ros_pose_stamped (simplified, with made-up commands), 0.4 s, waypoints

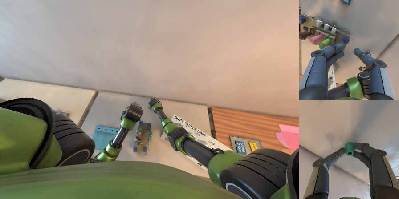R 565 71 40, 6 27 -96, -91 41 6, 15, tips 0 -16 144, 12 18 147, -12 14 145. L 353 149 270, 0 0 -100, 94 34 0, 22, tips 0 20 146, 12 -19 146, -12 -19 147. Base. Camera 100 13 975, 50 8 -86, 16 -99 0
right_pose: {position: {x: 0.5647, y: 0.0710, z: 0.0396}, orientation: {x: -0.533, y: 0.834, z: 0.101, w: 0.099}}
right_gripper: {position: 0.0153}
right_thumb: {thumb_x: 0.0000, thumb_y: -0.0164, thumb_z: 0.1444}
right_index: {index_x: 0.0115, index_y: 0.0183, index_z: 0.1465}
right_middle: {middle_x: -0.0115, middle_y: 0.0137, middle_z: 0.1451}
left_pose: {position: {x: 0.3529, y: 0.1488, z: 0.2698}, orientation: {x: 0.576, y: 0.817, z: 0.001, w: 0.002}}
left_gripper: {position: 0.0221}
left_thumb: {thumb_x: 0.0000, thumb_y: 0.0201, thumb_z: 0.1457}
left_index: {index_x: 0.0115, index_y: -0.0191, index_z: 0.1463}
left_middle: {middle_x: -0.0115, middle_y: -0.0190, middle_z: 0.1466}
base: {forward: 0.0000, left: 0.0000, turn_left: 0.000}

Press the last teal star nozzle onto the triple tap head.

right_pose: {position: {x: 0.4460, y: 0.0650, z: 0.1420}, orientation: {x: -0.361, y: 0.880, z: 0.301, w: 0.070}}
right_gripper: {position: 0.0005}
right_thumb: {thumb_x: 0.0000, thumb_y: 0.0016, thumb_z: 0.1364}
right_index: {index_x: 0.0115, index_y: -0.0005, index_z: 0.1396}
right_middle: {middle_x: -0.0115, middle_y: 0.0022, middle_z: 0.1402}
left_pose: {position: {x: 0.3524, y: 0.1485, z: 0.2701}, orientation: {x: 0.576, y: 0.817, z: 0.001, w: 0.002}}
left_index: {index_x: 0.0115, index_y: -0.0192, index_z: 0.1463}
left_middle: {middle_x: -0.0115, middle_y: -0.0191, middle_z: 0.1465}
